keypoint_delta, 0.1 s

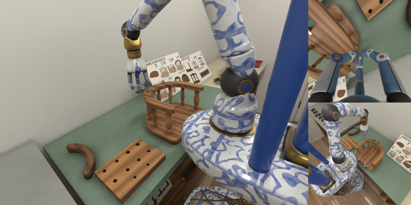R -95 286 677, 0 100 -1, -95 0 32, 4, tips 0 -10 146, 10 6 145, -8 5 146. Base. Camera 537, -4 47 88, 100 9 0

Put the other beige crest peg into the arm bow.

R513500549496501502505501499t500511494i487492492m514492491 B500500500
